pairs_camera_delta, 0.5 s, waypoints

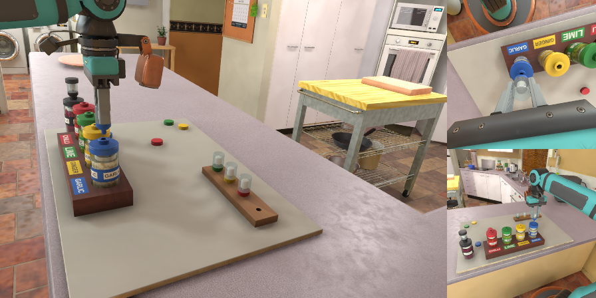R -246 -69 669, -9 91 40, -48 -39 79, 28. Camera 432, 9 -91 -40

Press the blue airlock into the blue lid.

position x=-3 y=+11 z=+5 rotation rx=+0.2 ry=-0.3 rz=-0.3 grip=-28
